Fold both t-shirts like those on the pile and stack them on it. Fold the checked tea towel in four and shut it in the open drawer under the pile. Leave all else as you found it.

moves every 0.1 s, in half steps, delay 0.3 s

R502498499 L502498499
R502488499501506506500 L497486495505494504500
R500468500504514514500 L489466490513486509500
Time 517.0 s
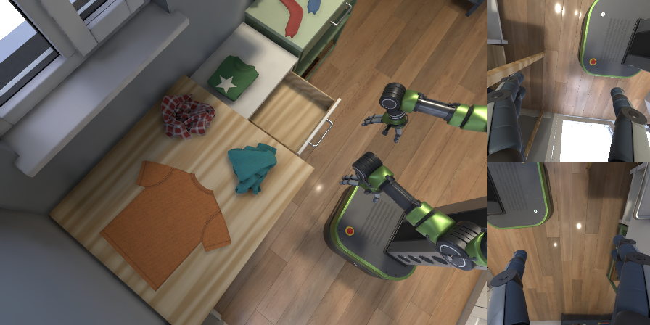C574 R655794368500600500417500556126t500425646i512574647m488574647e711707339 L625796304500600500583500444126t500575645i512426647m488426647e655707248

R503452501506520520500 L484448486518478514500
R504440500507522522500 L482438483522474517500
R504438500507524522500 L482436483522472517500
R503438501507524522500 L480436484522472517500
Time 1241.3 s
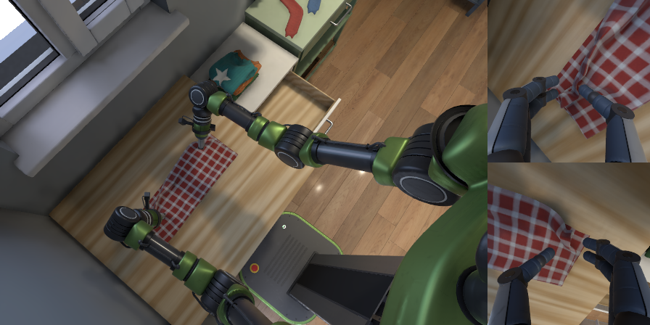C574 R469773352496600504513496599042t500470645i512529646m488529647e544705317 L420772278471593523595530501030t500524646i512477646m488477647e493718217

R502506496503488501500
R502506496502490499500
R503508498502492499500
R502510499501494497500
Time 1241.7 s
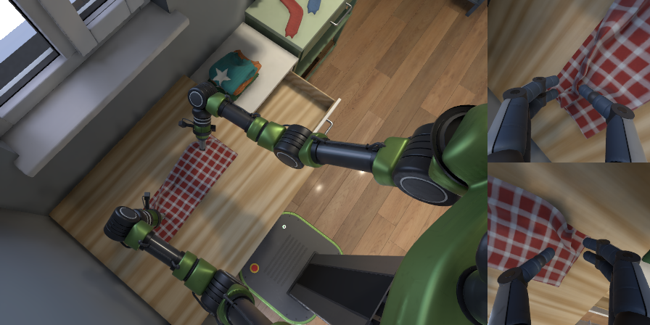C574 R469774351496600505506495600042t500470645i512529646m488529647e543705317 L420772277471593523595530501030t500524646i512477646m488477647e493718217

R502512499498496497500
R502514499497500495500
R503514498
R502514496498500497500
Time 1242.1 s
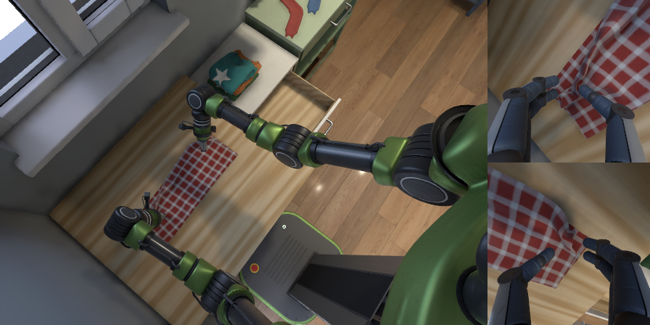C574 R469776351497600506501494600042t500470645i512529646m488529647e542704317 L420772277471593523595530501030t500524646i512477646m488477647e493718217

R502514496498500497500
R502512492
R503512489
R502510485
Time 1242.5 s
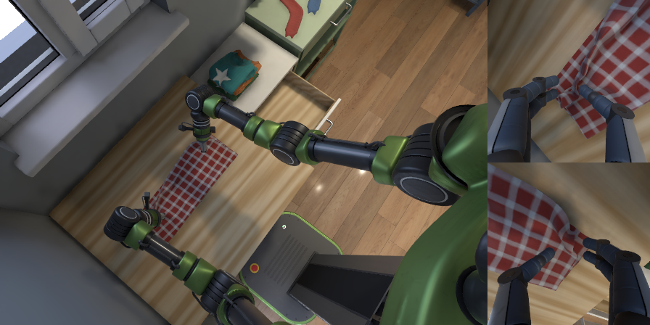C574 R469779351499600504500496600042t500470645i512529646m488529647e540701319 L420772278471593523595530501030t500524646i512477646m488477647e493718217

R503510482
R503510482
R502508485
R503508486
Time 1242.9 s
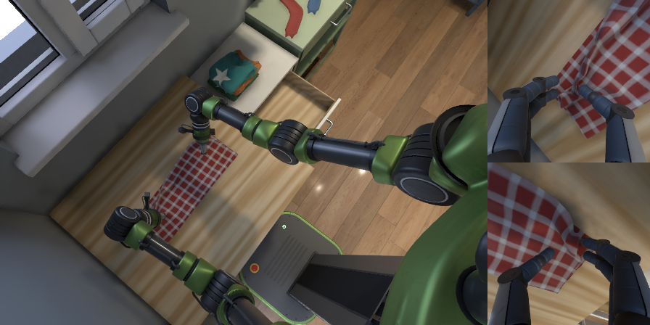C574 R469781349501600504500496600042t500470645i512529646m488529647e539700319 L420772277471593523595530501030t500524646i512477646m488477647e493718217

R501506487
hold
hold
R503498498
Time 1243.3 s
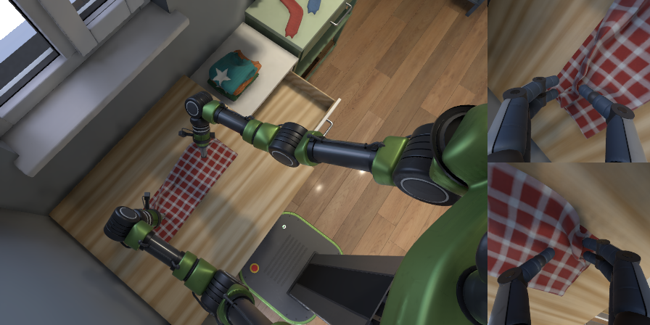C574 R469783347501600504500496600042t500470645i512529646m488529647e539701317 L420772277471593523595530501030t500524646i512477646m488477647e493718217

hold
hold
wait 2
R502500499
R502502499
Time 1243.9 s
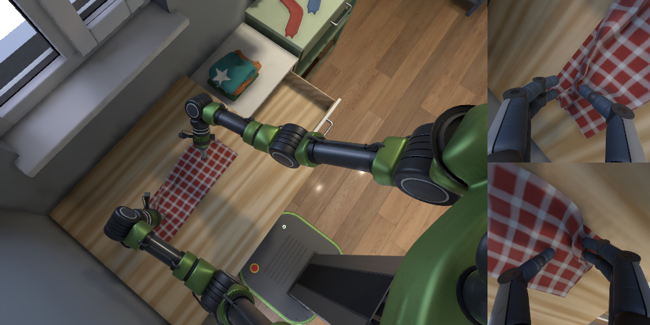C574 R469784346501600504500496600042t500470645i512529646m488529647e539702317 L420772277471593523595530501030t500524646i512477646m488477647e493718217

R502502499
R502502499
R502504499
R503504501
R504504500
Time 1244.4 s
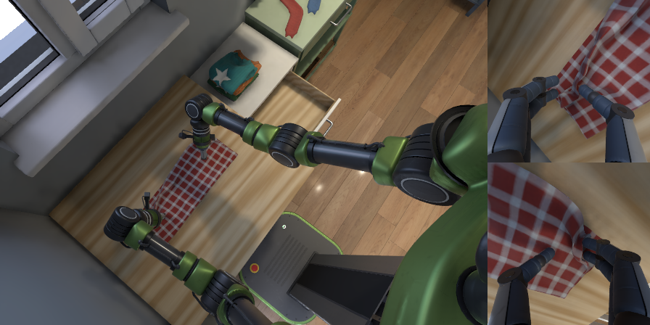C574 R469784346501600504500496600042t500470645i512529646m488529647e539702317 L420772277471593523595530501030t500524646i512477646m488477647e493718217

R504504500
hold
Rt500499501
hold
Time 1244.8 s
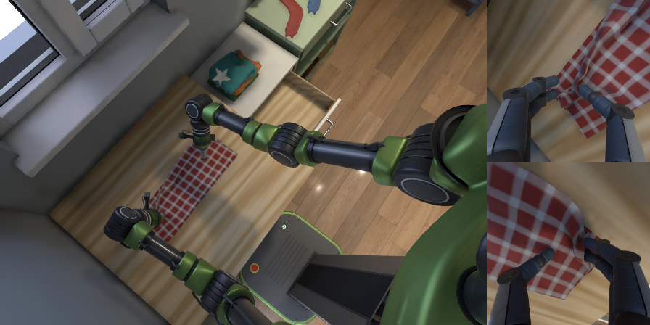C574 R469785346500600504500496600042t500470645i512529646m488529647e539701317 L420772277471593523595530501030t500524646i512477646m488477647e493718217

hold
R503500498507500500500
R504500495517500501500t500499501
R506498494524500501500t500499501
R506498494529500501500t500498501i500502500m500501500
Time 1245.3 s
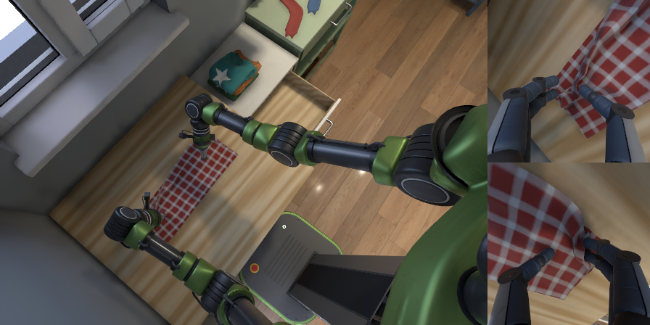C574 R469785346500600503500497600043t500469645i512529646m488529647e539701318 L420772277471593523595530501030t500524646i512477646m488477647e493718217

R504498495531500500500
R504498495531500500500t500495500i500504500m500504500
R503500498531500500500t500494500m500504500
R506500501526500500500t500494500i500503500
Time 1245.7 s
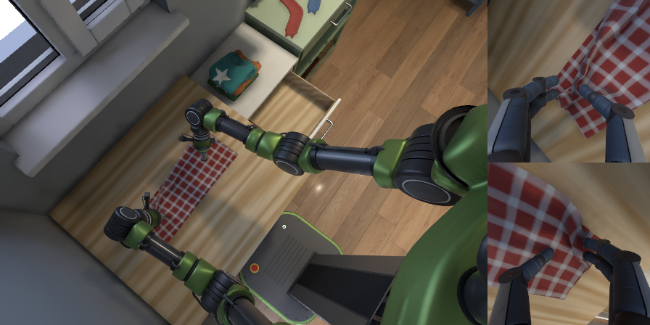C574 R469784345500599516500484599044t500469646i512530646m488530647e542706313 L420772277471593523595530501030t500524646i512477646m488477647e493718217

R505498504522500501500t500490500i500506500m500506500
R504498507516500499500i500504500m500504500
R504500507512500500500t500488500i500507500m500507500
R504502507t500489500
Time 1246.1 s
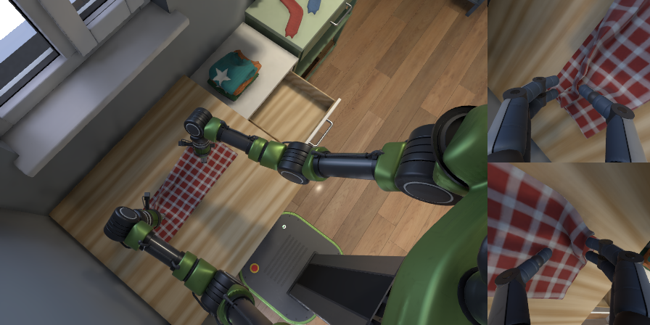C574 R469782345500595532500468595051t500465645i512533646m488533647e546710307 L420772277471593523595530501030t500524646i512477646m488477647e493718217

Rt500490500
R504504502
hold
Rt500494501
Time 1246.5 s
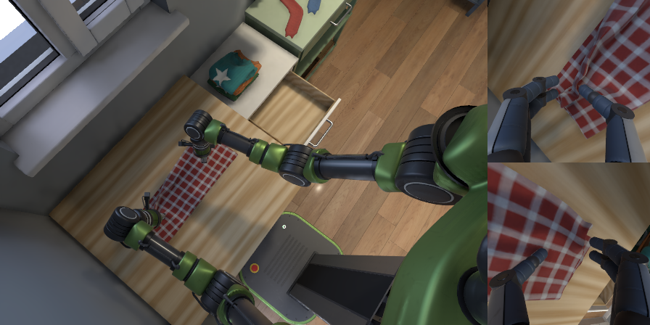C574 R469781347499593537500463593065t500458645i512540646m488540647e547711305 L420772277471593523595530501030t500524646i512477646m488477647e493718217

hold
Rt500495501 Lt500495500i500504500m500505500
R503506498502500499500 L503500493499498498500t500496499i500503499m500503499
Rt500496501 L503502486498496497500t500488496i500509498m500509497
L504504481496494493500t500497499i500502499m500502499
L503506479495494492500t500490497i500507498m500508498
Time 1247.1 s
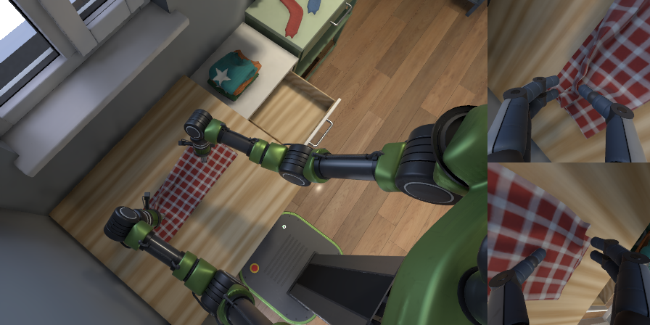C574 R469781347499593537500463593067t500456645i512541646m488541647e547711306 L420772277471593523595530501026t500522646i512479647m488479647e493718217

L504508481495492492500t500504502i500499501m500499501
Rt500496500 L504508481492492491500t500498500i500502500m500502500
Rt500497500 L505510482492492491500t500506502i500497502m500497502
L505512485492492491500
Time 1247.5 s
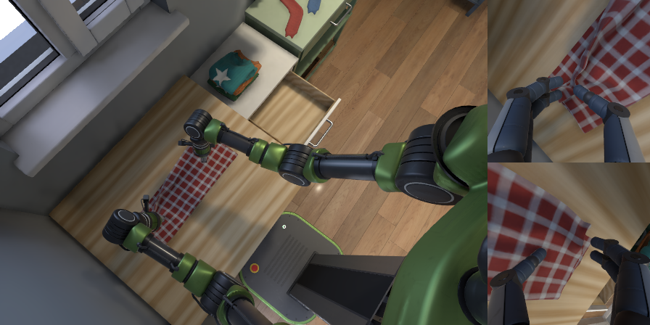C574 R469781347500593537500463593067t500457646i512541646m488541647e547711306 L421773274474594520596526504012t500514643i512484645m488485645e492718217

L504514491493492488500
L503514493493494488500
Rt500497500 L502518496490496488500
L502520499490500488500
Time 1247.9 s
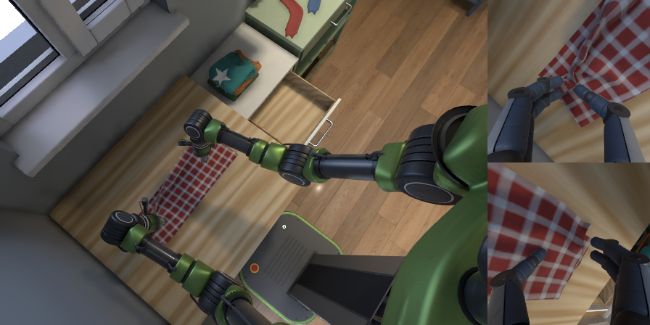C574 R469781347500593537500463593066t500457646i512541646m488541647e547711306 L422775271478597514597521507018t500518645i512483646m488483646e491718217

Rt500498500 L501520502489500486500
L503518501490500488500
R504506500 L503516501490500488500
L502516499491500489500
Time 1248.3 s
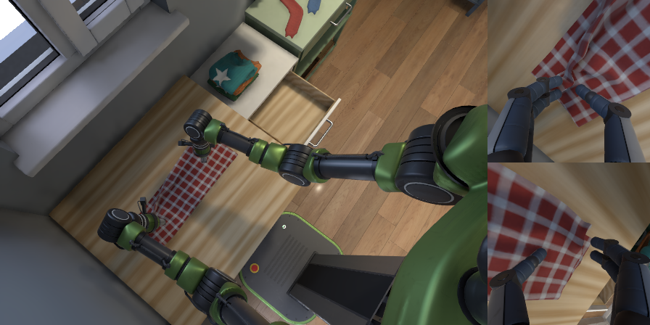C574 R469781347500593537500463593066t500457645i512541646m488541647e547711306 L422779270486599508599514508020t500519645i512482647m488483647e487716219

R504506500t500498501 L502514499494500490500
L500512500495500492500
L503508501
hold
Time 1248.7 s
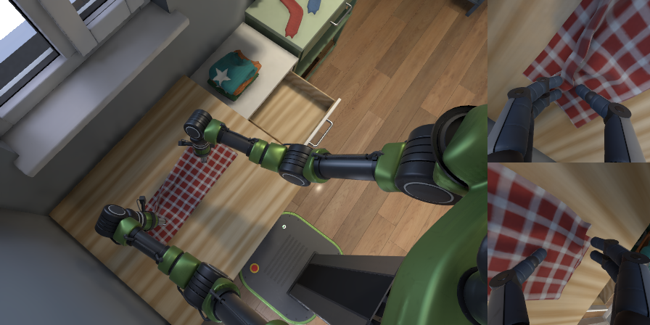C574 R469781347500593537500463593066t500457645i512541646m488541647e547711305 L422782270493600502599507508020t500519645i512482647m488483647e482712223

Rt500498500
Lm500499500
Rt500499500
hold
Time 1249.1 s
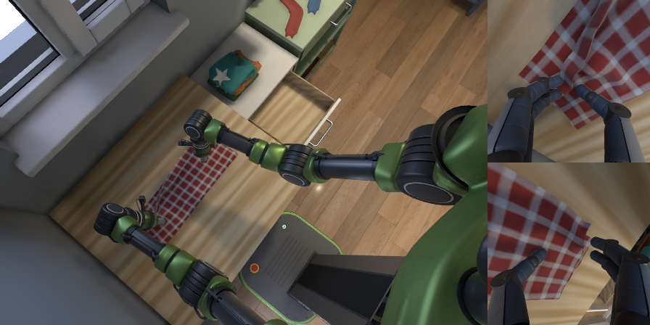C574 R469781347500593537500463593066t500457646i512541646m488541647e547711305 L422783270496600500600504508020t500519645i512482647m488483647e479710224

L502500499
L502502499
L500504500
L500504500
L501504502
L503502501
hold
L502500499
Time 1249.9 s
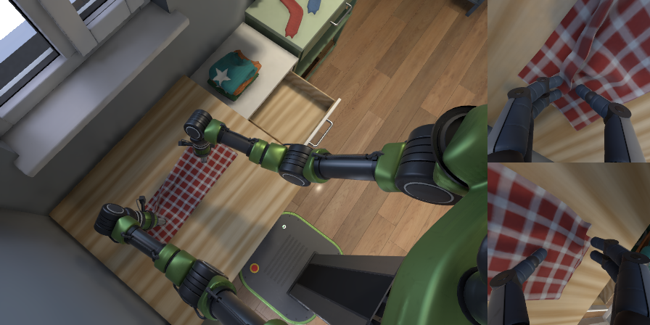C574 R469781347500593537500463593066t500458645i512541646m488541647e547711305 L422784270496600500600504508020t500519645i512482647m488482646e479710224

L502502499m500498500
Rt500499501
Lm500498501
hold
hold
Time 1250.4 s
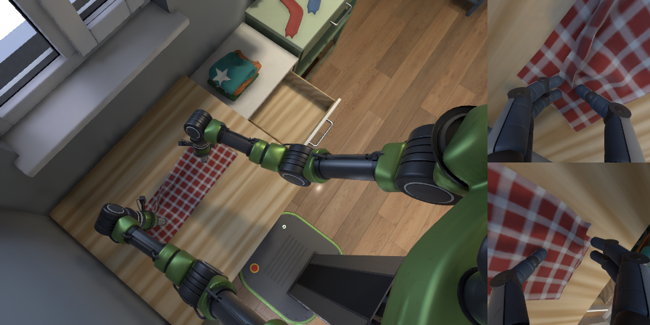C574 R469781347500593537500463593066t500458645i512541646m488541647e547711305 L422785270496600500600504508020t500519645i512482647m488483646e479710224

hold
hold
Rt500499500 L501502502
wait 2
L500504500499506498500t500503500i500497500m500494501
L498504501499514498500i500496500
L497504502499520498500t500506500i500493500m500491501
L498502504499522498500t500506501i500493500m500491501
L498502504499520498500t500508501i500491500m500488501
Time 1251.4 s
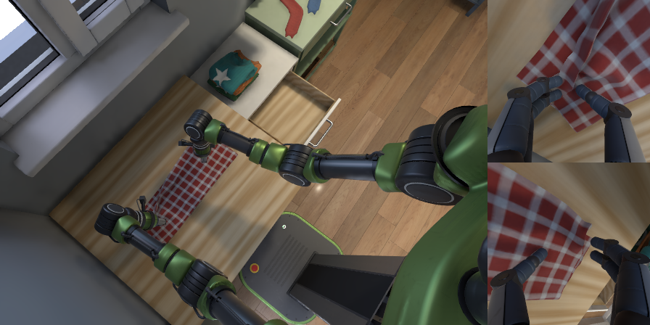C574 R469781347500593537500463593065t500458646i512541646m488541647e547711305 L422785270496600500600504507020t500519645i512482646m488483646e479709225

L495502503499518498500t500507501i500492501m500488502
L495502503499514498500t500509501i500491501m500487502
Rt500498500 L498502504499514498500t500509501m500489501
L498504504499512498500t500510501i500493500m500487501
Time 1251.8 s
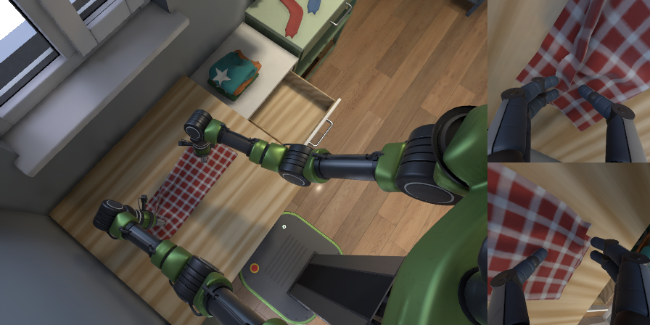C574 R469781347500593537500463593065t500458646i512541646m488541647e547711305 L421785271497600500600503495029t500523645i512476646m488478646e476707227

L496504505499512498500t500508500i500499500m500488501
L495502503500512500500t500509500m500487501
L495502503502510499500t500508500m500488501
L497502502501510497500t500509500i500499500m500486501
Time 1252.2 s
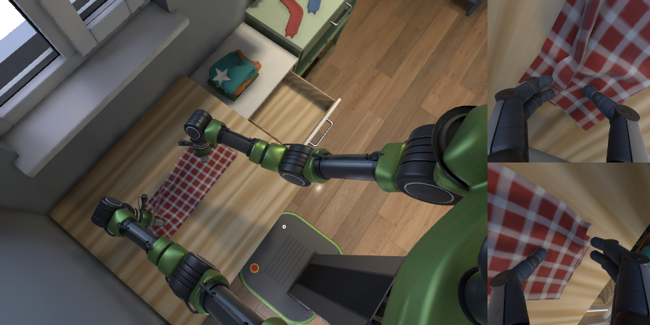C574 R469781347500593537500463593065t500458645i512541646m488541647e547711305 L420785271498600500599502486046t500531646i512467647m488470646e474704229

L497504502501508497500
L498502504499508498500t500507499i500496500m500486500
L497502502499508498500t500499500m500489500
L497502502t500498500i500495500m500488500
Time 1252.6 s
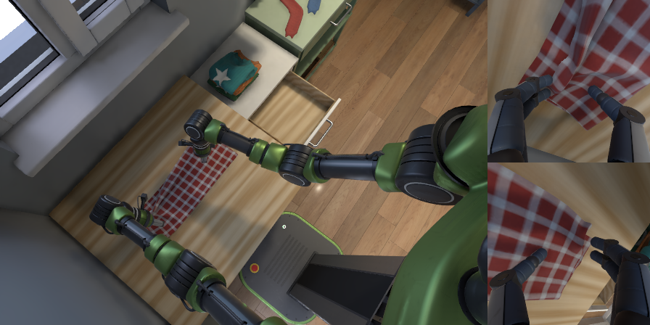C574 R469781347500593537500463593066t500458645i512541646m488541647e547711305 L419785272499600500598501481055t500539645i512468647m488465646e472702231

Rt500499501 L495502503501506497500m500492501
L495502503501506497500t500501500i500494500m500491500
L497502502501506497500t500501500m500493500
L497502502499506498500t500503500i500494500m500492500
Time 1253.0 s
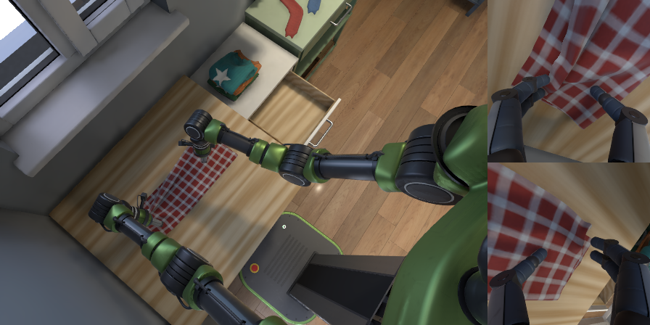C574 R469781347500593537500463593066t500458645i512541646m488541647e547711305 L418785273499600499597501476065t500541645i512463647m488455646e470699232

L497502502499506498500i500497500m500494501
Lm500496501
Lm500498501
Lt500501500m500499501
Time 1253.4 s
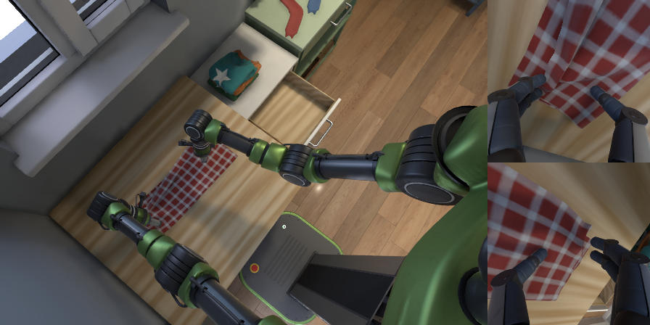C574 R469781347500593537500463593065t500458646i512541646m488541647e547711305 L417785273500600500596500473071t500543645i512457647m488451646e467696234

Lm500500501
Rt500498500 Lm500501501
Lm500502501
Lt500499500i500501500m500500501
Lt500495500i500503500m500503501
L506502499t500492499i500506499m500506500
L506504499503500501500
Lt500495500i500505500m500506500
